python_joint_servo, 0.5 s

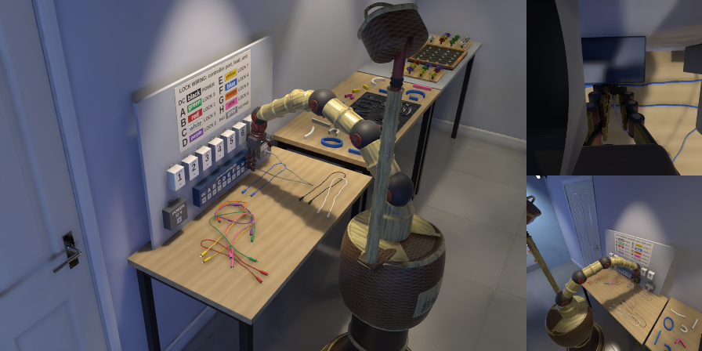R joints 1 46 19 59 4 48 -20, 824 3 110, 15 4 -99, 29 -96 0, 12. Torso joints 239. Base. Camera -832 1452 1453, 62 -57 -54, -67 -74 1
arm.servo_j([0.014, 0.802, 0.330, 1.026, 0.063, 0.834, -0.344])
arm.gripper.move(0.012)
torso.move(0.239)
base.move(0.000, 0.000, 0.000)

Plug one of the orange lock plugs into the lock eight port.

arm.servo_j([0.015, 0.791, 0.336, 1.035, 0.071, 0.814, -0.349])
arm.gripper.move(0.025)
